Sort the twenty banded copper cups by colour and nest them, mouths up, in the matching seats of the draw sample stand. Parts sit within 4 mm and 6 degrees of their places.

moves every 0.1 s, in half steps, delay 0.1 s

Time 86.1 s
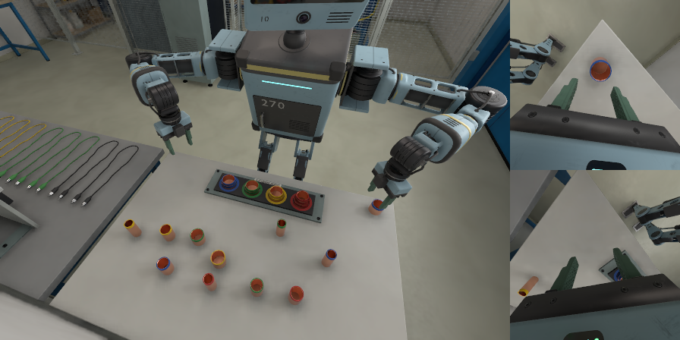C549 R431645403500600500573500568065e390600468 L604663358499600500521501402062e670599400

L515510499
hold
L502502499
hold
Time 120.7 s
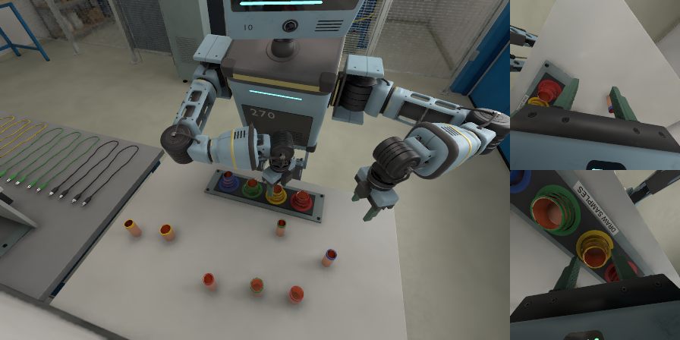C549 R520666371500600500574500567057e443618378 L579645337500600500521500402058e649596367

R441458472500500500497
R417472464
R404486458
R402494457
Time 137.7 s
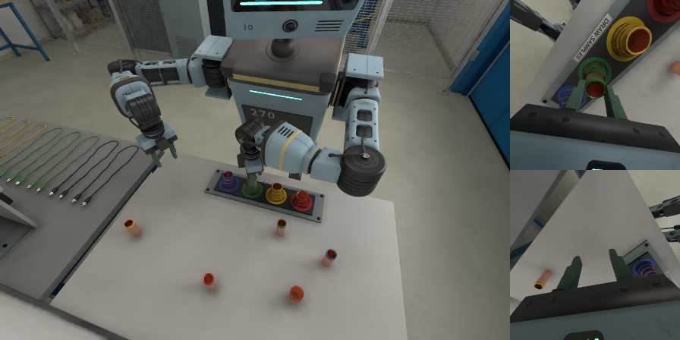C549 R422646387501600500574499568051e380600452 L497662377500600500521500402035e562603337

L498514501
L498508501
L500502500
hold
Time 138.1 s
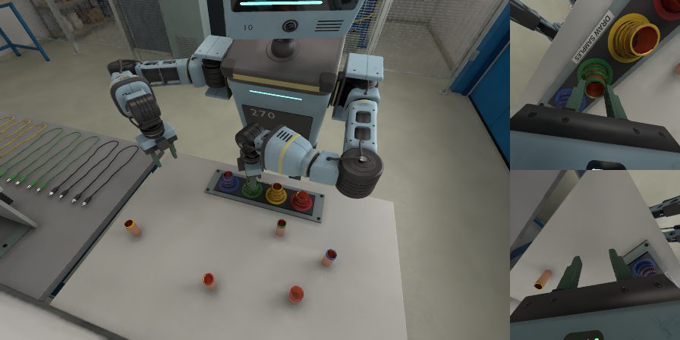C549 R422646387501600500574499568051e380600452 L497666377500600500521500402035e562605338

hold
L500500500500500500515
hold
hold
hold
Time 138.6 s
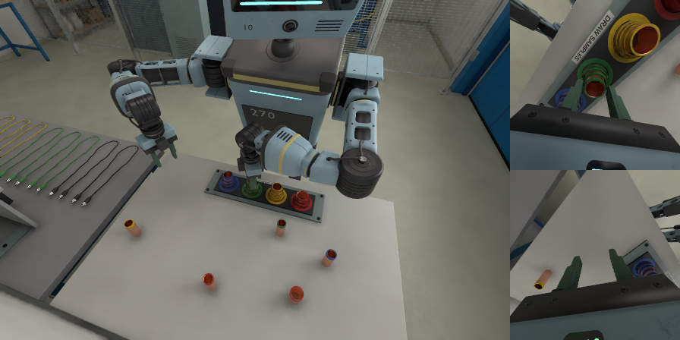C549 R422646387501600500574499568051e380600452 L497666377500600500521500402044e562605338

L500492500
L500480500
L503462490
L510446473
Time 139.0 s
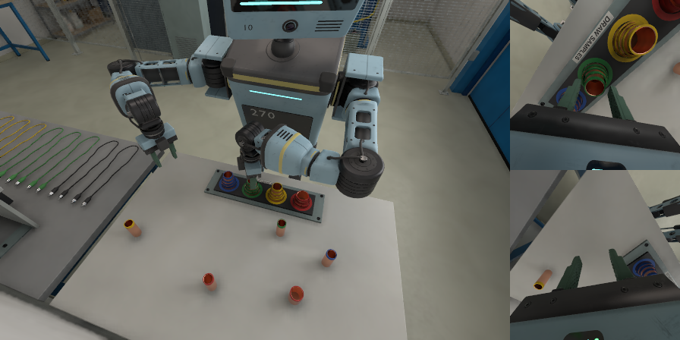C549 R422646387501600500574499568051e380600452 L497664377500600500521500402050e562604337

L520448448500500500504e542464491
L528464424e560472489
L534482405e569486490
L536494398e568496493
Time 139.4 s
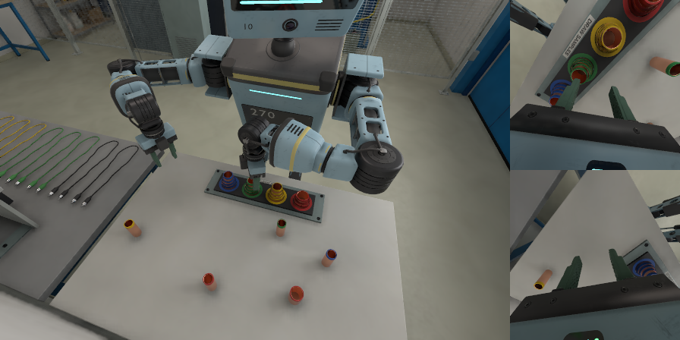C549 R422646387501600500574499568051e380600452 L500654367500600500521500402054e571597336

L535498396
L536502398
L538504397
L538506397498500501500
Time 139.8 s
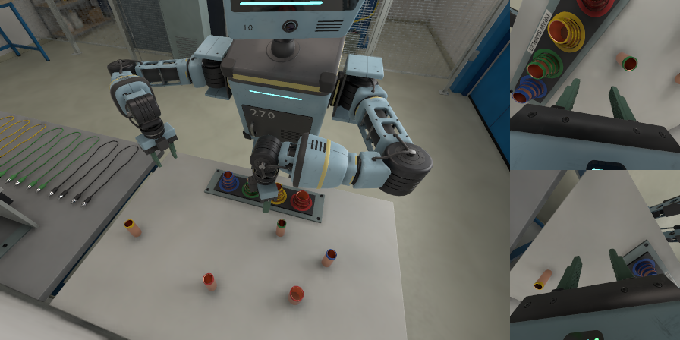C549 R422646387501600500574499568051e380600452 L508653344500600500521500402054e584597334

L536508398
L536510398e525498504
L536510398
L536508398
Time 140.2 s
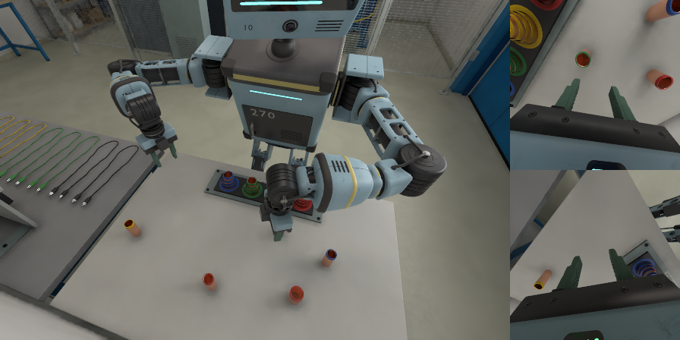C549 R422646387501600500574499567051e380600452 L516655322500600500521500402054e592598335

L536512398
L536510398
L532512406
L528514418
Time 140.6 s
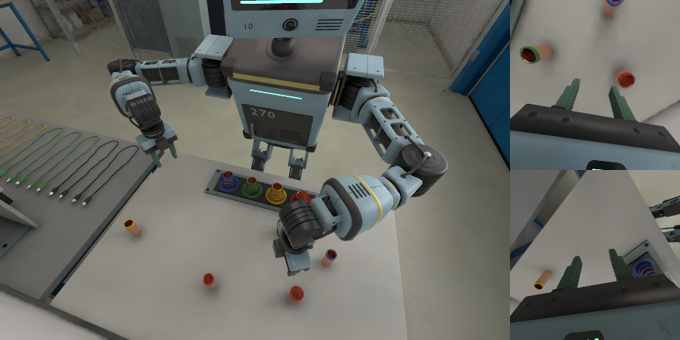C549 R422646387501600500574499568051e380600452 L524657300500600501521501402054e592599335

L520514438
L512512462
L505510483
hold
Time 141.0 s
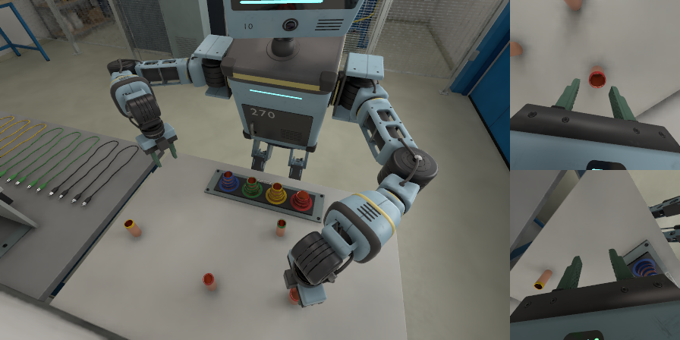C549 R422646387501600500574499568051e380600452 L529660286500600501521501402054e588601335

hold
hold
hold
hold
L499510498
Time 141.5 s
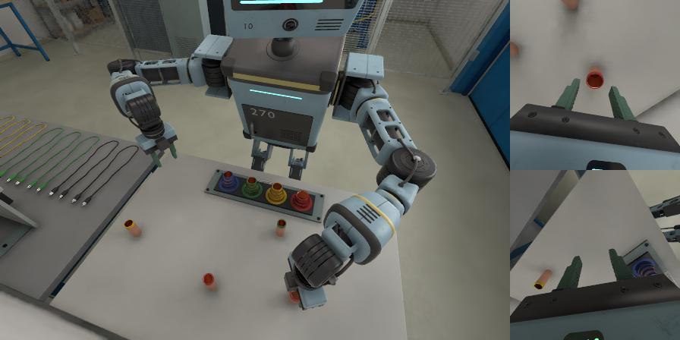C549 R422646387501600500574499568051e380600452 L529661286500600500521500402054e588602335

L497520499e497502499
L496532499
L498536501
L500532500498500501500
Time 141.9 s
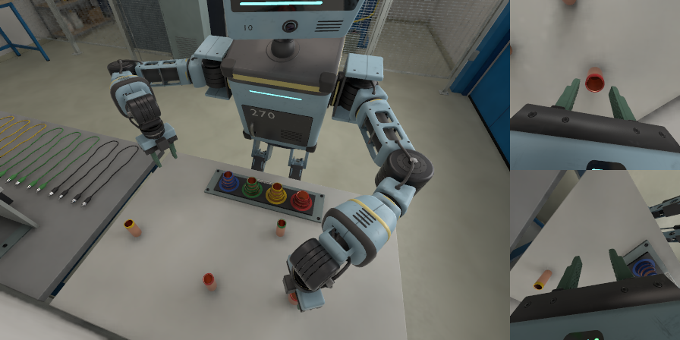C549 R422646387501600500574499568051e380600452 L528666285500600500521500402054e587603335

L500524500
L500512500
hold
hold
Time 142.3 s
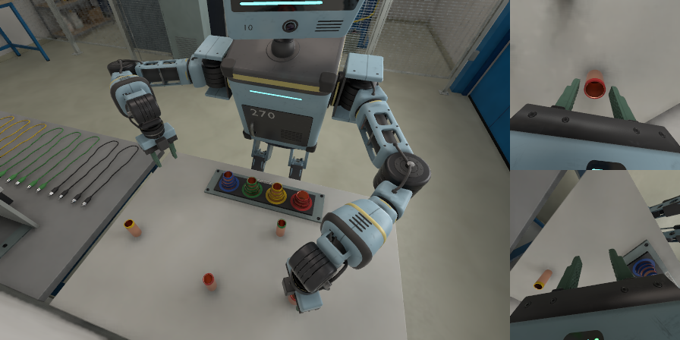C549 R422646387501600500574499568051e380600452 L528670286500600500521500402054e587605335

L500500500500500500471
hold
hold
hold
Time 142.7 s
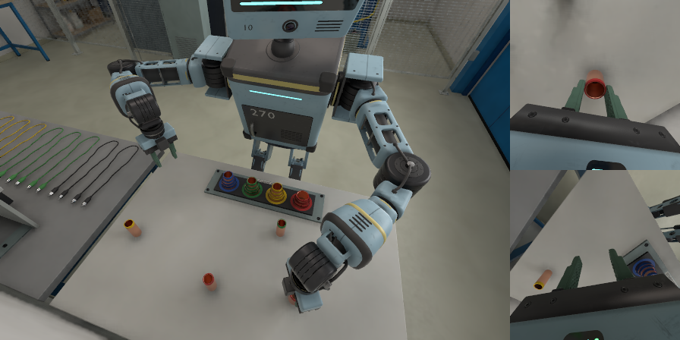C549 R422646387501600500574499568051e380600452 L528670286500600499521500402036e587606335

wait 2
L500488506
L502474516
L508462540
L514458567
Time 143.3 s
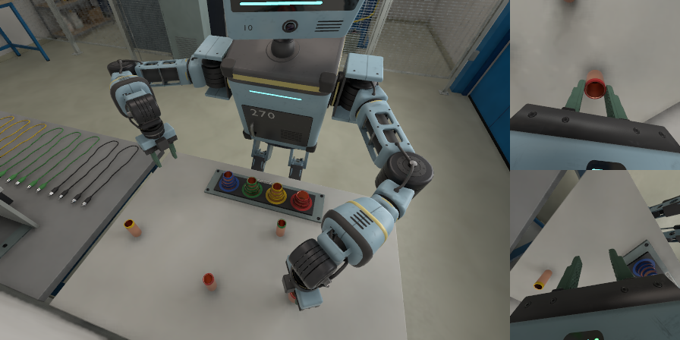C549 R422646387501600500574499568051e380600452 L528668287500600499521499402036e589604335

L517460589e563476509
L517466600502500499500e562478512
L519472606e558484513
L519480608e550490514
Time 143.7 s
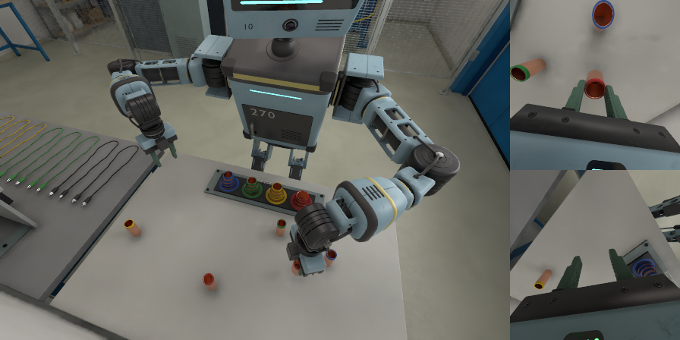C549 R422646387501600500574499568051e380600452 L532659304500600498521498402036e602600337

L519480606e543490514
L519482608e539492514
L519486608e532494512
L519488608e525494510
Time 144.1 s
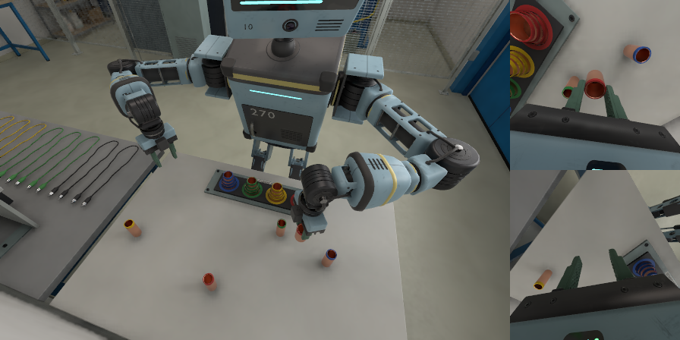C549 R422646387501600500574499568051e380600452 L536655327500600499521499402036e612598340

L519492608e520496508
L519494606504500499500e510498505
L517496596e505498502
L514500580
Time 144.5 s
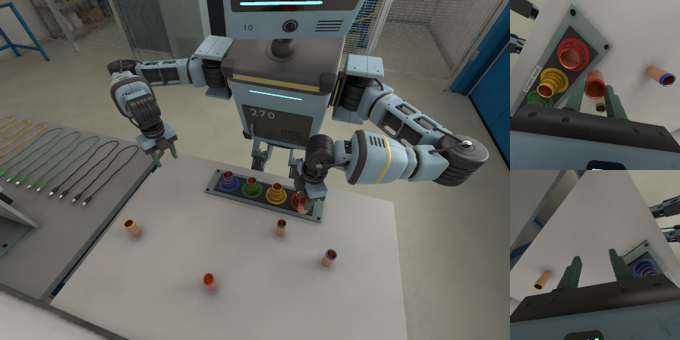C549 R422646387501600500574499568051e380600452 L540653347500600499521499402036e617597341

L509504556
L505506532
L503504514
hold
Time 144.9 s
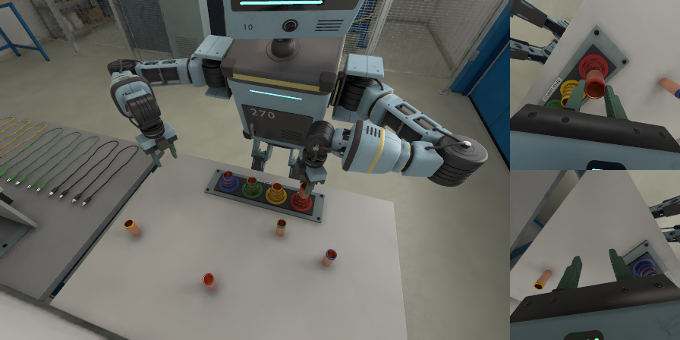C549 R422646387501600500574499567051e380600452 L543654363500600499521499402036e616597341

hold
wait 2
L498502501
L497506503
L497512503
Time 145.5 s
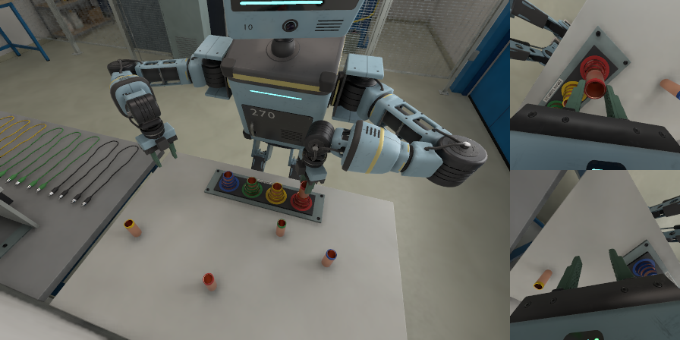C549 R422646387501600500574499568051e380600452 L543654363500600500521500402036e616598341

L498516501
L500516500
L500514500
L500518500
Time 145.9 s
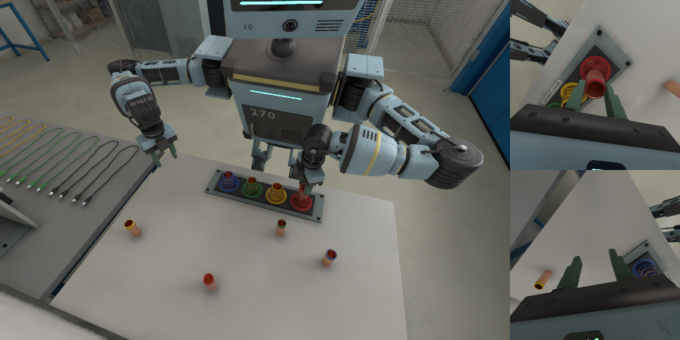C549 R422646387501600500574499568051e380600452 L542657364500600500521500402036e616600341

L500522500
L500526500
L500526500
L500520500
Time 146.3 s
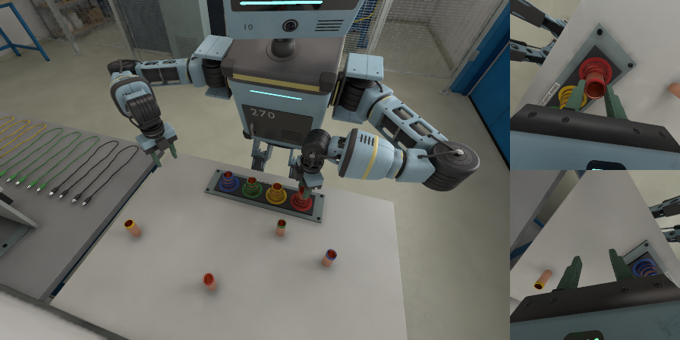C549 R422646387501600500574499568051e380600452 L542662364500600500521500402036e616603341

L500512500
L500506500
hold
hold
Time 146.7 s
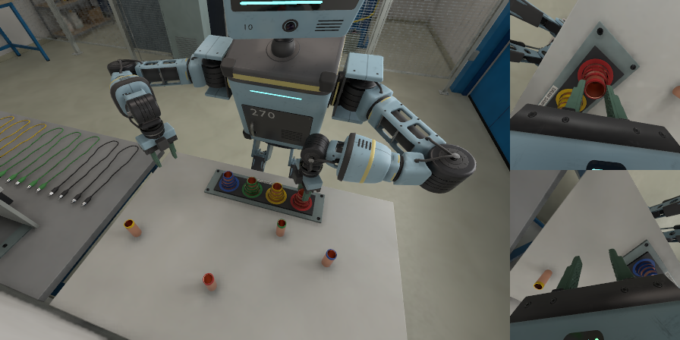C549 R422646387501600500574499568051e380600452 L542666364500600500521500402036e616605341

L500500500500500500515
hold
hold
hold
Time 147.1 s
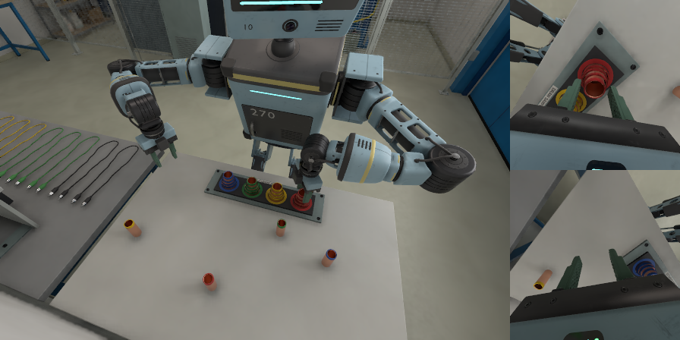C549 R422646387501600500574499568051e380600452 L542666364500600500521500402051e616605341

L500498500
L500488500
L501472497
L502448493e506464500
L504432482500500500496e514454503
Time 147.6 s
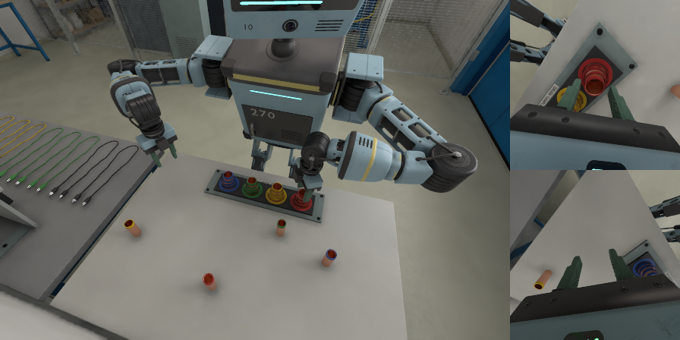C549 R422646387501600500574499568051e380600452 L542663363500600500521500402051e616603341

L512438455e527462511
L519458427e536478517
L525480408e536492519
L526496399e531500516
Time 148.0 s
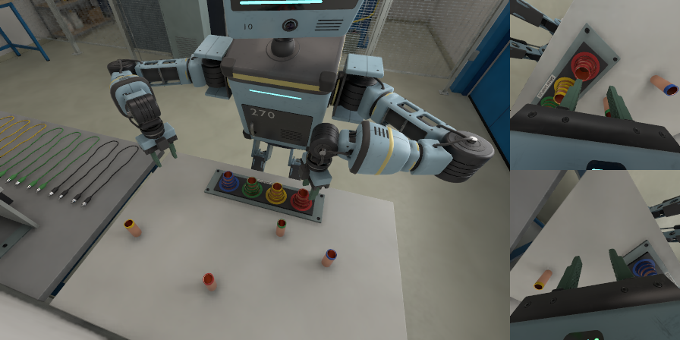C549 R422646387501600500574499568051e380600452 L545650354500600500521500402047e621596343

L527508397e524504513
L527512397498500501500
L527514397
L526518399
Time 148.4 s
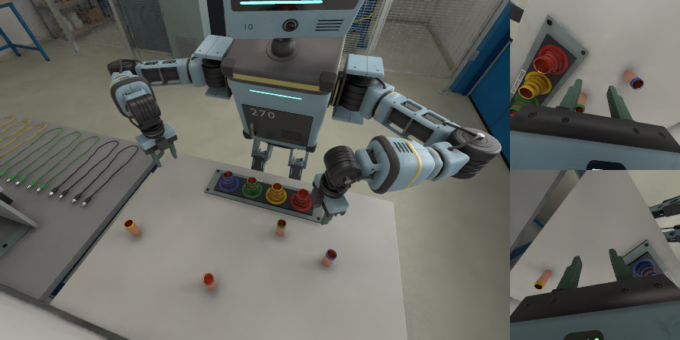C549 R422646387501600500574499568051e380600452 L550651335500600500521500402047e626596346

L522520413
L517520428
L511518454
L506514475
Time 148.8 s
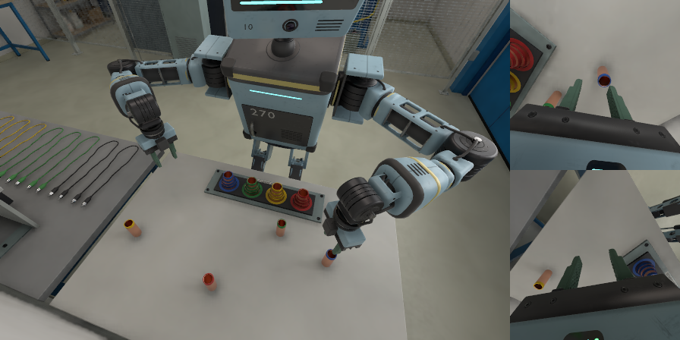C549 R422646387501600500574499568051e380600452 L555655313500600501521501402047e625598346

L503510490
hold
L500500500
hold
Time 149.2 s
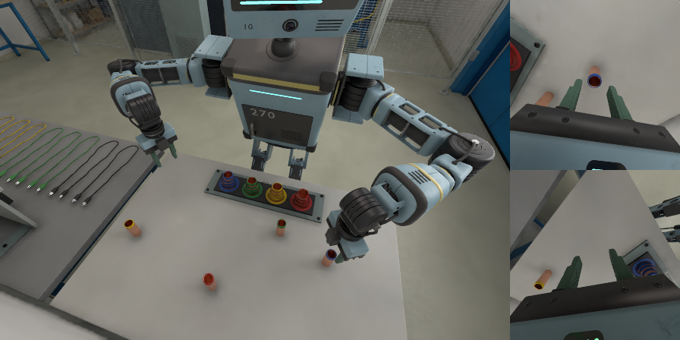C549 R422646387501600500574499568051e380600452 L556657310500600500521500402047e625599345

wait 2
L498510501
L496522501e497500499
L498532501
L497534499
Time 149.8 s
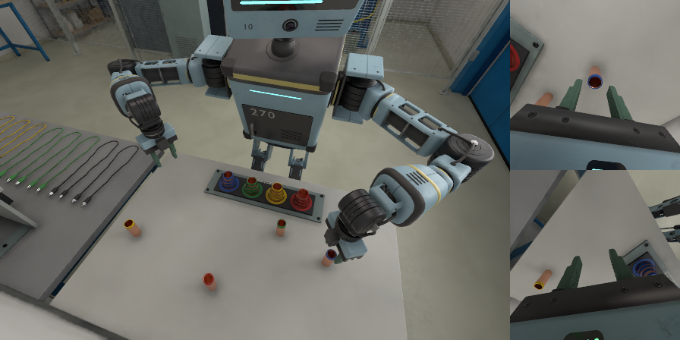C549 R422646387501600500574499568051e380600452 L556659310500600500521500402047e624600345

L500534500
L500524500
hold
L500504500
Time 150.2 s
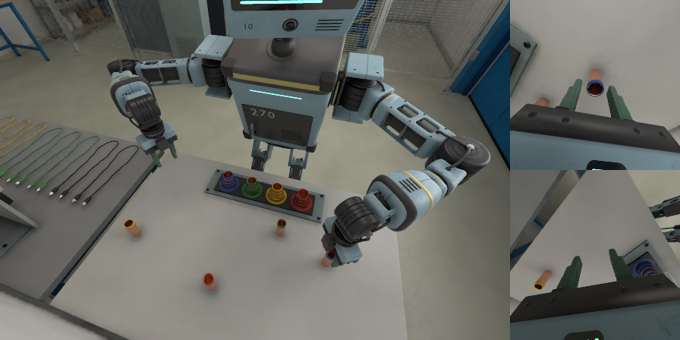C549 R422646387501600500574499568051e380600452 L556666310500600500521500402047e624602345

L500500500500500500471
hold
hold
hold
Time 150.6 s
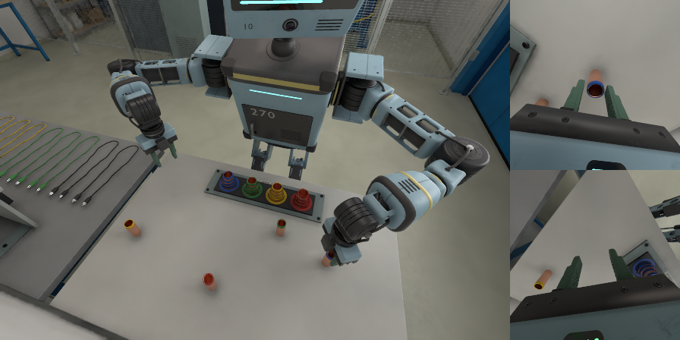C549 R422646387501600500574499568051e380600452 L556666310500600500521500402031e624602345

hold
hold
L500486500
L497468503
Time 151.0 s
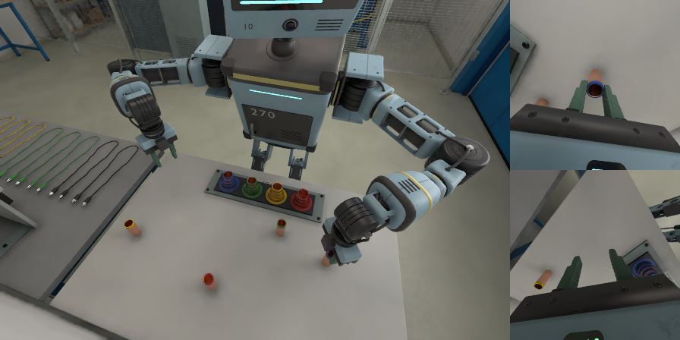C549 R422646387501600500574499568051e380600452 L556666310500600500521500402028e624602345

L484442514
L470426528
L452426545
L438438558e464468481
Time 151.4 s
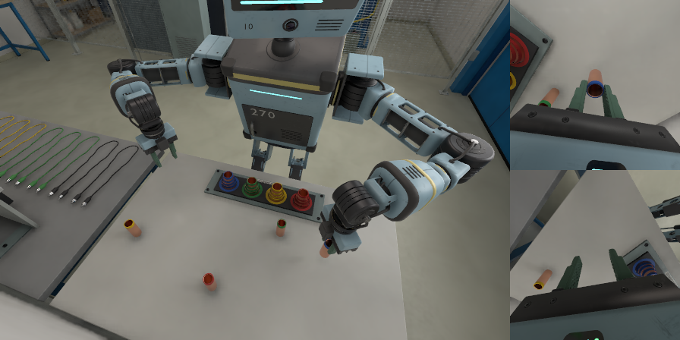C549 R422646387501600500574499568051e380600452 L551653314500600500521500402028e623598344

L426450567e451470477
L421462571e443478476
L421472571e434486477
L419480571e426488478
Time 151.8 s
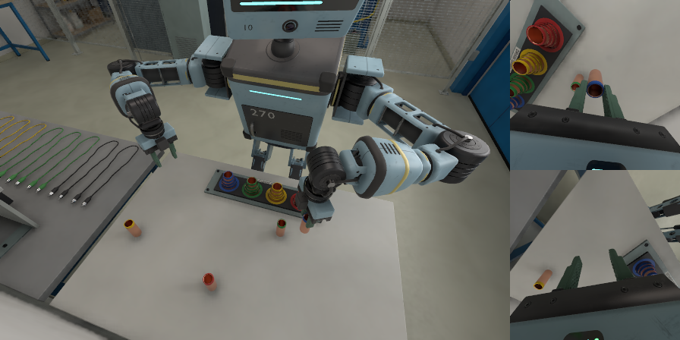C549 R422646387501600500574499568051e380600452 L535643329500600499521499402028e613593340

L420486573e419486480
L416490575e417486483
L418494574e411488487
L418498574
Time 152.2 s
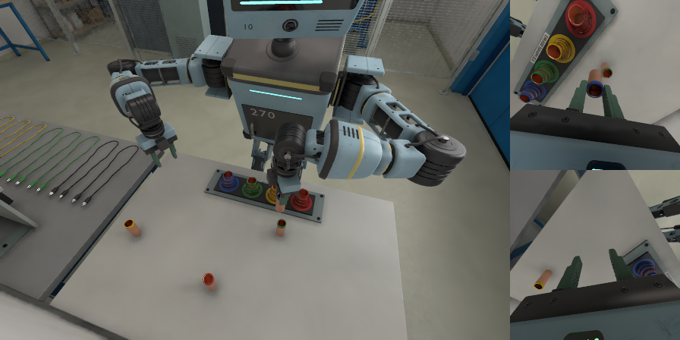C549 R422646387501600500574499568051e380600452 L517641345500600499521499402028e596590336

L418500574
L416502575
L416506575502500499500
L418508574e398498517
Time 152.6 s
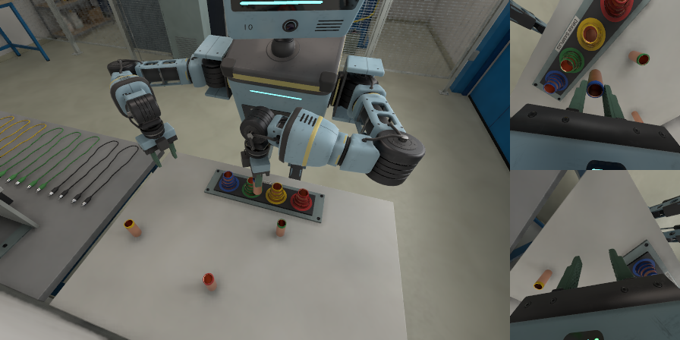C549 R422646387501600500574499568051e380600452 L499641361500600499521499402028e575589335

L420510573e401496525
L421512571e403498533
L429514564
L439516554
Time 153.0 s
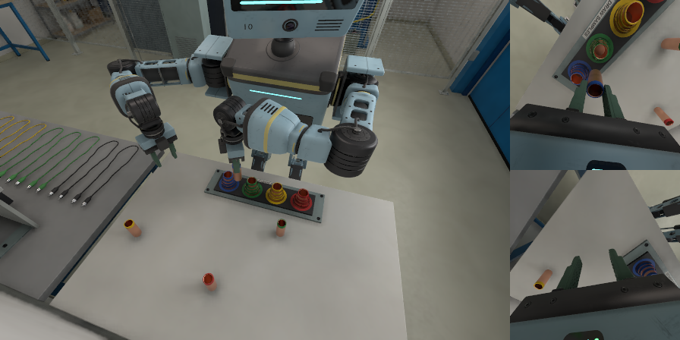C549 R422646387501600500574499568051e380600452 L482643377501600500521500402028e553588341

L458514536
L478510521
L491506510
hold
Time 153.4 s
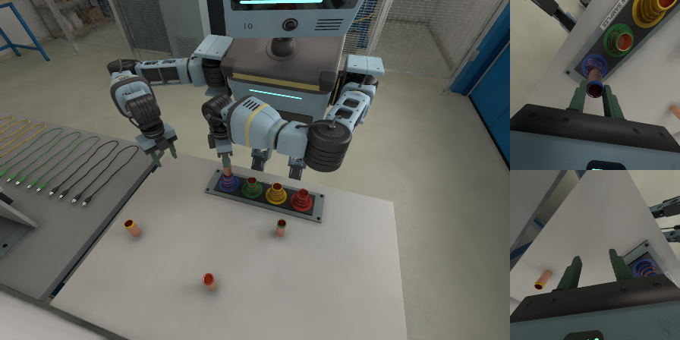C549 R422646387501600500574499568051e380600452 L474646384500600500521500402028e541590346

hold
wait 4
L501504497
L501508497
L500512500
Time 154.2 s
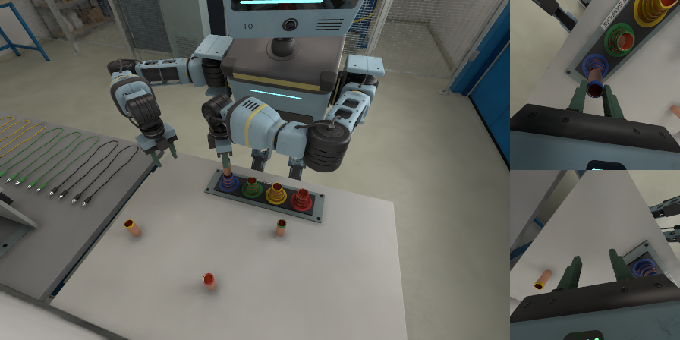C549 R422646387501600500574499568051e380600452 L474647384500600500521500402028e541591347

L501514502
L500516500
L500518500
L499526498
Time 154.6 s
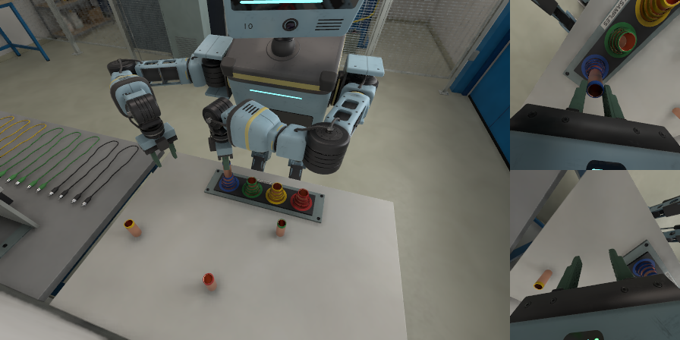C549 R422646387501600500574499568051e380600452 L474650384500600500521500402028e541592346

L500532500
L500536500
L500534500
L499528498
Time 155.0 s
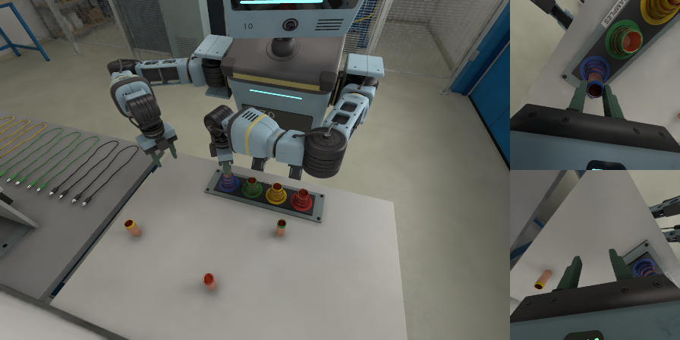C549 R422646387501600500574499568051e380600452 L474657384500600500521500402028e541596346

L500518500
L500508500
L500502500
hold
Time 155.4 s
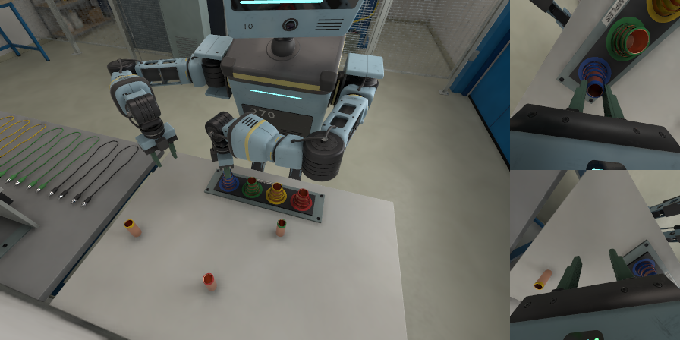C549 R422646387501600500574499568051e380600452 L474661384500600500521500402028e541599346

hold
R496502489500500500496 L500500500500500500515
R490506472 L500498500
R479510448 L500486500
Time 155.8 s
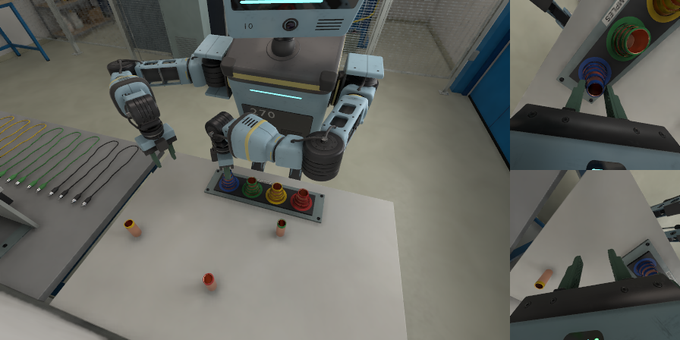C549 R421646385501600500574499568047e380600452 L474661384500600500521500402042e541599346

R472514427 L506470498e505476496
R466516412 L524454489
R462518405 L546446479500500500507
R460518402499500503500e519506429 L571454468
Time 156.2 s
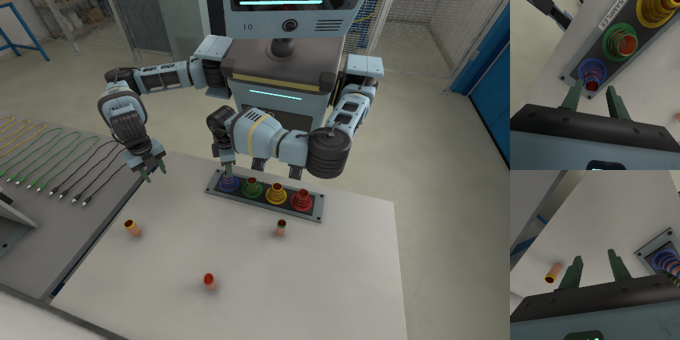C549 R414649369501600501574499568047e382602441 L477654383500600500521500402050e543595345

R463520403e523502428 L590470459
R463520403 L599482456
R462522405 L603488455
R465520415 L603492455
